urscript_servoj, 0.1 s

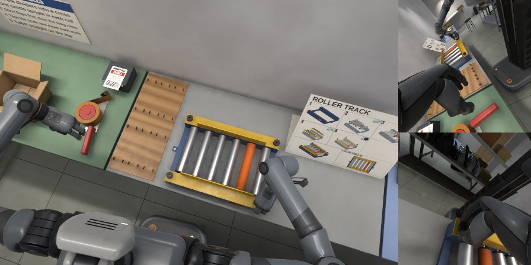R joints 5 85 -25 119 105 -99 -129, 316 -383 83, -1 1 -100, -95 32 1, 20, tips 13 28 123, 25 64 124, 6 64 124, -13 40 62. L joints -15 83 18 114 121 -85 -73, 399 382 210, 1 1 -100, 0 100 1, 43, tips 17 -17 124, 26 -76 125, 6 -76 125, -13 -40 66. Torso joints 692. Base. Camera 121 -177 1221, 35 8 -93, 21 -98 -1
servoj([0.0876, 1.4850, -0.4344, 2.0753, 1.8323, -1.7208, -2.2564]) # right
rq_move(203) # right
set_thumb([0.013, 0.028, 0.123]) # right
set_index([0.025, 0.064, 0.124]) # right
set_middle([0.006, 0.064, 0.124]) # right
set_ring([-0.013, 0.040, 0.062]) # right
servoj([-0.2538, 1.4449, 0.3114, 1.9874, 2.1038, -1.4764, -1.2685]) # left
rq_move(141) # left
set_thumb([0.017, -0.017, 0.124]) # left
set_index([0.026, -0.076, 0.125]) # left
set_middle([0.006, -0.076, 0.125]) # left
set_ring([-0.013, -0.040, 0.066]) # left
set_torso([0.692])
set_base([0.000, 0.000, 0.0000])

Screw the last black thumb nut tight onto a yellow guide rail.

servoj([0.0451, 1.5098, -0.3915, 2.0530, 1.9010, -1.6520, -2.1698]) # right
rq_move(244) # right
set_thumb([0.022, 0.057, 0.112]) # right
set_index([0.024, 0.050, 0.120]) # right
set_middle([0.006, 0.048, 0.117]) # right
set_ring([-0.013, 0.040, 0.060]) # right
servoj([-0.2442, 1.4465, 0.3018, 1.9827, 2.1044, -1.4761, -1.2690]) # left
